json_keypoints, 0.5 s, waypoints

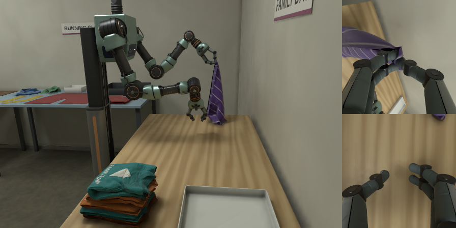R 507 -120 103, 10 44 -89, 100 -4 9, 34, tips 0 -26 146, 12 25 147, -12 25 147. L 632 163 402, 70 -22 -68, 60 -33 73, 0, tips 0 3 141, 12 -7 144, -12 -7 144. Base. Camera 447 -1613 565, -6 96 -28, 100 5 -3
{"right": {"points": [495.6, -171.8, 210.1, 480.5, -118.4, 100.3, 534.1, -120.6, 105.1], "thumb": [0.0, -25.8, 145.6], "index": [11.5, 25.0, 146.7], "middle": [-11.5, 25.1, 146.6]}, "left": {"points": [548.1, 189.7, 483.5, 638.2, 159.8, 409.4, 626.1, 166.4, 394.8], "thumb": [0.0, 3.1, 140.8], "index": [11.5, -7.2, 144.3], "middle": [-11.5, -6.6, 144.3]}, "base": [0.0, 0.0, 0.000]}

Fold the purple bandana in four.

{"right": {"points": [495.7, -172.0, 210.0, 480.5, -118.5, 100.2, 534.3, -120.7, 105.0], "thumb": [0.0, -26.2, 145.7], "index": [11.5, 25.2, 146.8], "middle": [-11.5, 25.0, 146.7]}, "left": {"thumb": [0.0, -10.7, 132.7], "index": [11.5, 6.3, 138.0], "middle": [-11.5, 6.8, 137.4]}}
